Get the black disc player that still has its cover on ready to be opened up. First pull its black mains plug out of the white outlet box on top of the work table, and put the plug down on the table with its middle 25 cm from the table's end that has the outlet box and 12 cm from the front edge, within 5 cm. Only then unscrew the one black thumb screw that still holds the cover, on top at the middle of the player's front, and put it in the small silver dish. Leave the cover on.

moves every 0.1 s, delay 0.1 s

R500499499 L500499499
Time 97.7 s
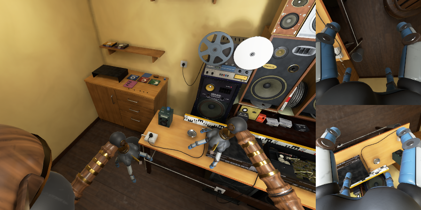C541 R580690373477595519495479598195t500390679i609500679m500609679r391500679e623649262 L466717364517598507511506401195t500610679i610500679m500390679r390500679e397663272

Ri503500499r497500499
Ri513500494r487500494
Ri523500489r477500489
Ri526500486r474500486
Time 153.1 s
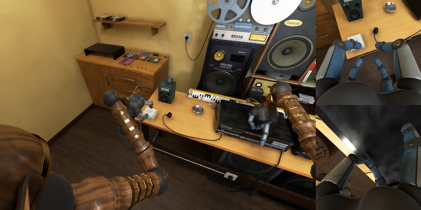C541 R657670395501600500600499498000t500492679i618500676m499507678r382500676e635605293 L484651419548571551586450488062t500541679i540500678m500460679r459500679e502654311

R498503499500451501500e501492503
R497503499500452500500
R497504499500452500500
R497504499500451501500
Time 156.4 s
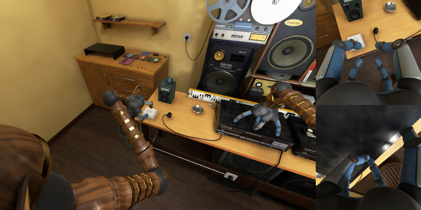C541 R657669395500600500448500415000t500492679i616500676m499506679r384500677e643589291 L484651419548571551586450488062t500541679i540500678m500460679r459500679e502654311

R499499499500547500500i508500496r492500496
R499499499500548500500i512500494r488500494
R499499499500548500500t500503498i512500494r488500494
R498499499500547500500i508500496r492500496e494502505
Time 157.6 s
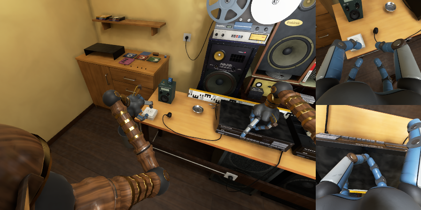C541 R656669395500600500465500594000t500491678i631500669m499507679r369500669e641596291 L484651419548571551586450488062t500541679i540500678m500460679r459500679e502654311

R500499499500548500500
R499500498500548500500
R499499499500547500500e493503506
R499498499500547500500
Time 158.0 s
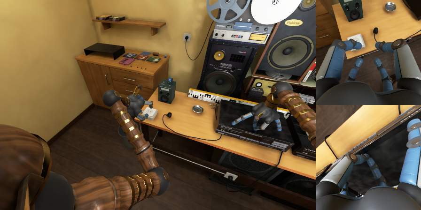C541 R657669395500600500528500596000t500491678i631500669m499507679r368500668e640598291 L484651419548571551586450488062t500541679i540500678m500460679r459500679e502654311

R499499499500547500500
R498500499500547500500e494502505
R498499499500547500500
R499498499500547500500m500497498
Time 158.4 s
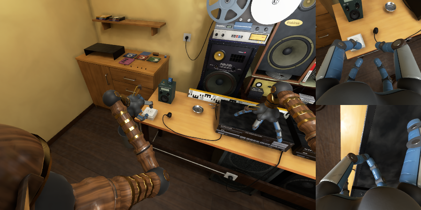C541 R657669395500600500589500545000t500491678i631500669m500507679r368500668e638600292 L484650419548571551586450488062t500541679i540500678m500460679r459500679e502654311

R498499499500547500500
R499499499500547499500e493502504
R499499498500547499500
R499499498500547500500
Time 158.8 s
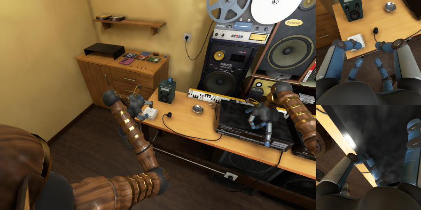C541 R657669395500600500599500484000t500491678i631500669m499507678r368500668e637602292 L484650419548571551586450488062t500541679i540500678m500460679r459500679e502654311

R498499499500547500500t500502499
R499498499500547499500
R498499499500547499500e486510507
R499499499500548500500
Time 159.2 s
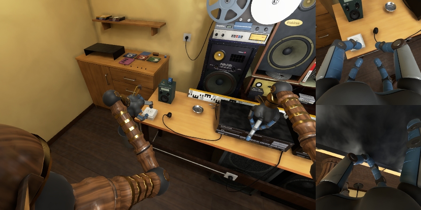C541 R657669395500600500563500422000t500491678i631500669m499507678r368500668e634606293 L484651419548571551586450488062t500541679i540500678m500460679r459500679e502654311

R499500499500549500500
R499501499500540499500
R499504499500520499500
R499505499500495499500
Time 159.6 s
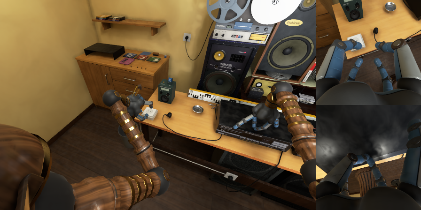C541 R657669395500600500499500400000t500491678i631500669m499507678r368500668e630610294 L484651419548571551586450488062t500541679i540500678m500460679r459500679e502654311

R499503499500470499500t500504498i502500499m501495498
R499503499500454500500t500507496i499500501m501491495r502500501e504492501
R499503499500449500500t500509496i493500504m501489494r507500504
R499503499500449500500i492500505r508500505
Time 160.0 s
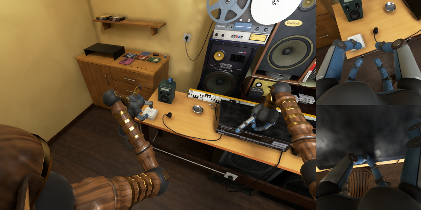C541 R657670395501600500532499405000t500491678i632500668m499506678r369500669e631609294 L484651419548571551586450488062t500541679i540500678m500460679r459500679e502654311

R499503500500449501500t500509496i492500505m501488494r508500505
R499503500500449501500i492500504r509500504e503491502
R498503499500450501500r507500503
R498504499500451500500r506500503
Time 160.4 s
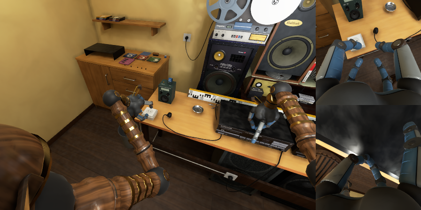C541 R657670395501600500589499454000t500492679i623500674m499507678r378500674e634606294 L484651419548571551586450488062t500541679i540500678m500460679r459500679e502654311

R498504499500452500500t500509495i496500502m501487493
R498504499500452501500e502492502
R498504499500451501500e503490503
R497504499500451501500r501500500
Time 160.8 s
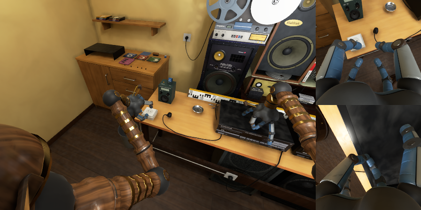C541 R657670395501600500597499524000t500492679i617500677m499506679r384500677e636604293 L484651419548571551586450488062t500541679i540500678m500460679r459500679e502654311

R497504499499451501500
R497504498499451500500
R497504498500452500500
R498504498500452501500e501493503
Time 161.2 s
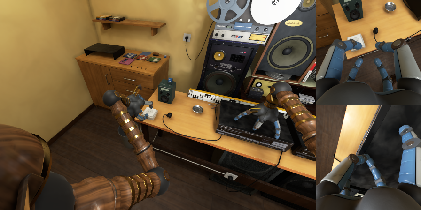C541 R657670396501600500556499583000t500492679i616500677m498506679r385500677e637602292 L484651419548571551586450488062t500541679i540500678m500460679r459500679e502654311

R498504498499451501500
R498504498499451500500
R498504498499452500500
R498504498499452500500
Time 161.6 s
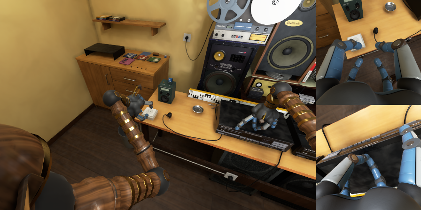C541 R657670396501600500487500599000t500492679i616500677m498506679r385500677e639599292 L484651419548571551586450488062t500541679i540500678m500460679r459500679e502655311

R498504498499451501500e498493504
R499504498499451501500e499492503
R499504498500452500500e499495503
R499504497500452500500
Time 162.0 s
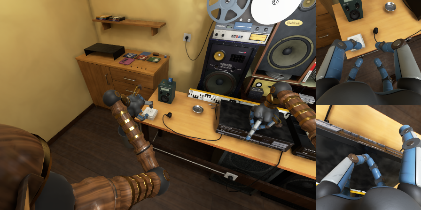C541 R657669396500600500424500565000t500492679i616500677m499506678r385500677e640596292 L484650419548571551586450488062t500541679i540500678m500460679r459500679e502654311

R499504498500451500500
R499504498499451500500
R499504498499452500500
R499504498500452500500e499495503
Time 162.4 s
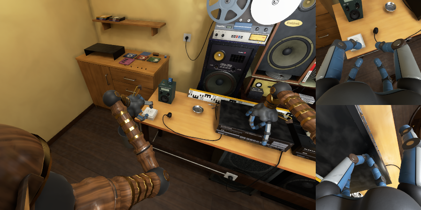C541 R657670396500600500400500498000t500491679i616500677m499506678r385500677e641595292 L484651419548571551586450488062t500541679i540500678m500460679r459500679e502655311

R500504498500451500500
R500504498500451500500
R500504499500452500500
R500502499500463500500e499492504
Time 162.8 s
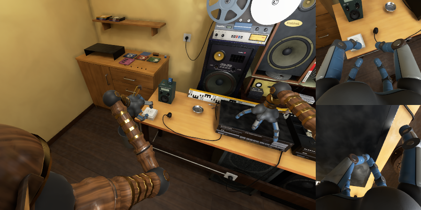C541 R657670395500600500426500432000t500492679i616500677m499506679r385500677e642593292 L484651419548571551586450488062t500541679i540500678m500460679r459500679e502655311

R499498499500481500500
R499497499
hold
hold
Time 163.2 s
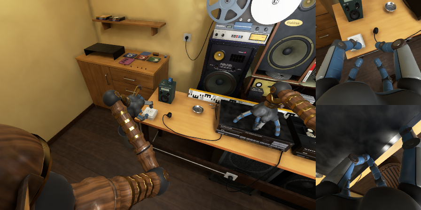C541 R656669395500600500454500411000t500492679i616500677m499506679r385500677e642591291 L484651419548571551586450488062t500541679i540500678m500460679r459500679e502654311

hold
hold
hold
R500499499500520500500
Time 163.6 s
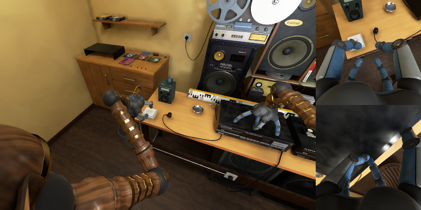C541 R656669395500600500454500411000t500492679i616500677m499506679r385500677e642591291 L484651419548571551586450488062t500541679i540500678m500460679r459500679e502654311

R499499499500540500500
R499499498500547500500t500509495i499500500m501488493r501500501
R498499499500548500500t500503498i500500499m501496497r499500500
R499499499500548500500i507500497r493500497
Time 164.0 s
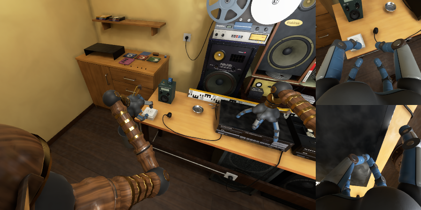C541 R657669395500600500409500459000t500491679i615500677m499506679r385500677e642593291 L484651419548571551586450488062t500541679i540500678m500460679r459500679e502654311

R499499499500547499500i511500495m501496497r489500495
R499499499500547499500t500503498i512500494r489500494
R498499499500547500500i508500495m501496498r491500495e493504505
R499499499500547500500i506500496r494500496
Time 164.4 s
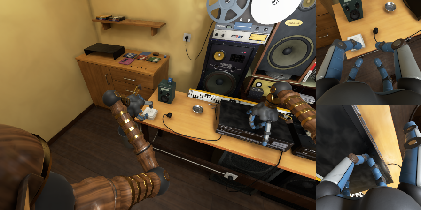C541 R657669395500600500402500521000t500491679i626500672m499507679r374500672e641595291 L484651419548571551586450488062t500541679i540500678m500460679r459500679e502654311

R499499499500548500500e494501505
R499499498500548500500i503500498
R499499498500547500500i502500499r499500499
R499499499500547500500m501497497r499500499
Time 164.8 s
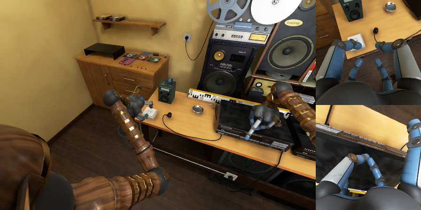C541 R657669395500600500449500586000t500491679i631500669m499507679r370500669e640598291 L484651419548571551586450488062t500541679i540500678m500460679r459500679e502654311

R499499499500547500500t500502498e494502505
R499499499500547500500
R499499499500547500500
R498499499500547500500
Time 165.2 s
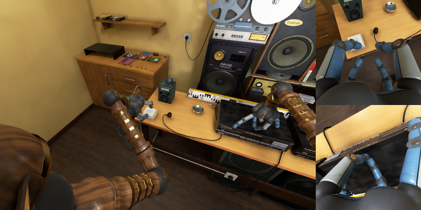C541 R657669395500600500510500600000t500491678i631500669m499507678r369500668e639599291 L484650419548571551586450488062t500541679i540500678m500460679r459500679e502654311

R498499499500547499500e494501505
R499499499500547499500
R500498499500547500500
R498499498500547500500
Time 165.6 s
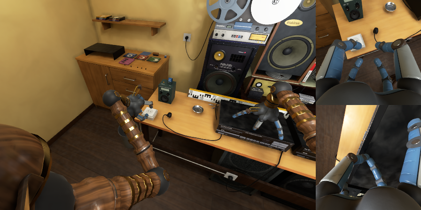C541 R657669395500600500573500568000t500491678i631500669m500507678r369500668e638601292 L484651419548571551586450488062t500541679i540500678m500460679r459500679e502654311

R498499499501547500500
R499499499501547500500e494504504
R500499499500547500500
R499499499500547500500
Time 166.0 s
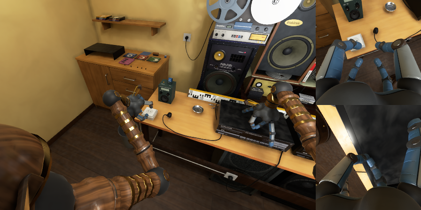C541 R657669395500600500600500502000t500491678i631500669m500507678r369500668e636604292 L484651419548571551586450488062t500541679i540500678m500460679r459500679e502654311

R498500499500547499500e493502505
R498499499500547499500
R499498498500548500500m500497499
R499499498500549500500
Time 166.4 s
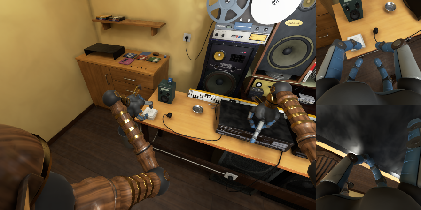C541 R657669395500600500570500428000t500491678i631500669m500507678r369500668e633607293 L484651419548571551586450488062t500541679i540500678m500460679r459500679e502655310

R499499499500549500500
R498499499500549499500
R499499499500546499500
R499503499500528500500
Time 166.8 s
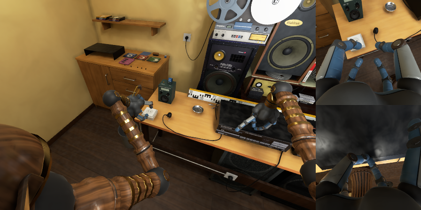C541 R657669395500600500503500400000t500491678i631500669m499507678r369500668e630611294 L484651419548571551586450488062t500541679i540500678m500460679r459500679e502655310

R499506499500506500500
R499504499500480499500
R499503499500459499500t500506497m501493496e505492501
R499502500500451500500t500509496i495500503m501489494r505500503e511485499
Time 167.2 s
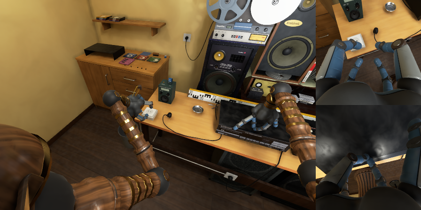C541 R657670395500600500516500401000t500490678i631500669m499506678r369500668e629611295 L484651419548571551586450488062t500541679i540500678m500460679r459500679e502655311

R499503500500451501500i492500505r507500504e512482499
R500503499500451501500i492500505m501488494r508500505
R499503499500451501500t500508496i491500505r507500504
R499503500500452501500r507500504
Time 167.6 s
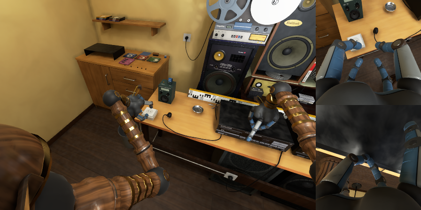C541 R657670395500600499583499445000t500492679i623500674m499506678r376500673e635605293 L484651419548571551586450488062t500541679i540500678m500460679r459500679e502654311

R498503500500452500500i495500502m501488493r507500504e502493501
R498504499501451500500t500509495i496500502r506500503
R498503499500451501500i496500502m501487493
R498503499500451501500
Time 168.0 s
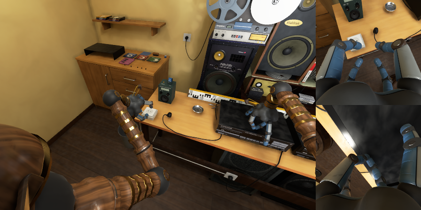C541 R657669395501600500599499514000t500492679i617500676m499507678r383500677e637602293 L484650419548571551586450488062t500541679i540500678m500460679r459500679e502654311

R498504499500452501500e500493503
R497504499500452501500e500492503
R497504499500451500500e499494504
R497504499500451500500e499495505
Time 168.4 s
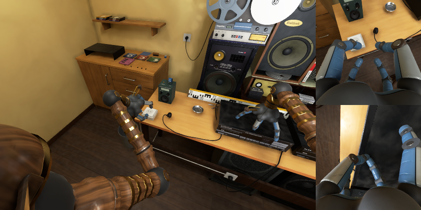C541 R657670395500600500571499570000t500492679i616500677m498506678r384500677e638601292 L484651419548571551586450488062t500541679i540500678m500460679r459500679e502655311

R497504498499451500500
R498504498499452500500
R498504498499452501500m502487493
R498504498499451501500
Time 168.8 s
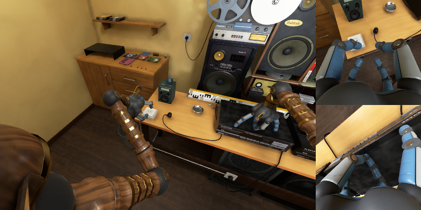C541 R657670396501600500507500600000t500492679i616500677m498506678r384500677e639598292 L484651419548571551586450488062t500541679i540500678m500460679r459500679e502654311

R498504498500451500500e500494504
R498504498500452500500
R498504497499452500500
R498504497499451500500
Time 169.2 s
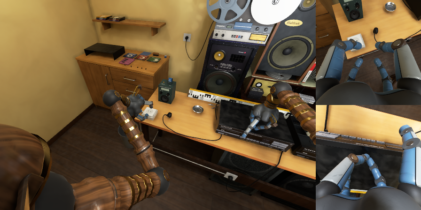C541 R657670396501600501439500579000t500492679i616500677m498506678r384500677e641596292 L484651419548571551586450488062t500541679i540500678m500460679r459500679e502654311

R499504498499451500500
R499504498499452500500e497494504
R499504498500452500500e499494504
R499504498500451501500
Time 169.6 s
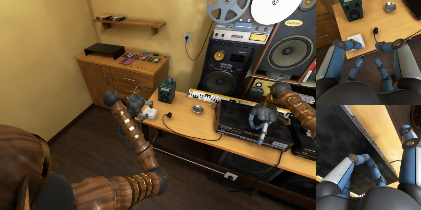C541 R657670396501600500402501518000t500491679i616500677m499505678r384500677e641594292 L484651419548571551586450488062t500541679i540500678m500460679r459500679e502654311

R500504498500451500500
R500504498500452500500
R500504498499452500500
R500504499500451500500e497495505
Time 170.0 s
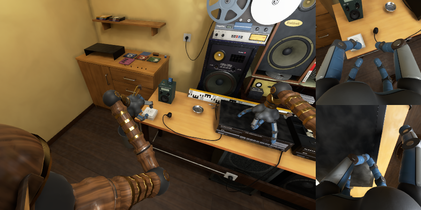C541 R657670395500600500414500449000t500491679i616500677m499505678r384500677e642593292 L484651419548571551586450488062t500541679i540500678m500460679r459500679e502654311

R499503499500454500500e499491502
R500501498500470500500
R500497499500488500500
hold
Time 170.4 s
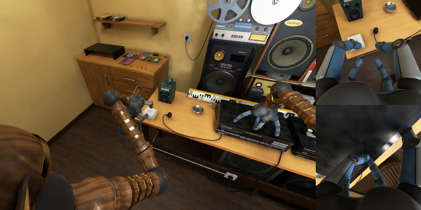C541 R657669395500600500453500412000t500492679i616500677m499506679r384500677e642590292 L484651419548571551586450488062t500541679i540500678m500460679r459500679e502654311

hold
R499498498
hold
hold
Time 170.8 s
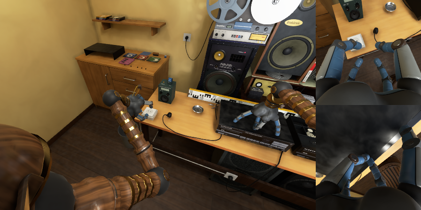C541 R657669395500600500453500411000t500492679i616500677m499506679r384500677e643589291 L484650419548571551586450488062t500541679i540500678m500460679r459500679e502654311

hold
R499499499500520500500
R498499499500540500500t500509495i499500500m501488493r502500501
R498499499500547499500t500504498i500500499m501496497r501500500
R499499499500548499500t500503498i507500496r494500497
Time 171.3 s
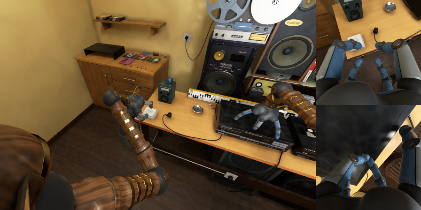C541 R657669395500600500429500429000t500492679i615500677m499506679r384500677e642591291 L484651419548571551586450488062t500541679i540500678m500460679r459500679e502654311

R499499499500548500500i511500494m501497498r489500495
R499499498500547500500i512500494r487500494
R499499499500547500500t500503498i509500495r491500495e494502505
R499499499500547500500i506500497m501496497r494500496
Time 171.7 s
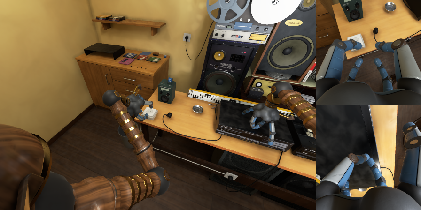C541 R657669395500600500400500494000t500491679i624500672m499507679r375500673e641593291 L484651419548571551586450488062t500541679i540500678m500460679r459500679e502654311

R499498499500547500500i504500498
R498499499500547500500t500503498
R498500499500547500500e494502505
R499499498500548499500m501497498r499500499
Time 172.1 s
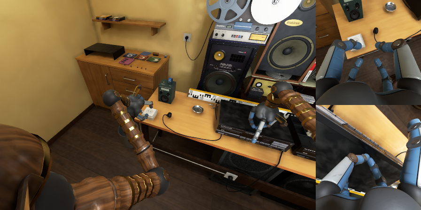C541 R656669395500600500427500569000t500491679i631500669m499507678r370500669e641596291 L484651419548571551586450488062t500541679i540500678m500460679r459500679e502654311

R500498498500548499500
R499499499500547500500t500502498
R499499499500547500500e493502506
R499499499500547500500
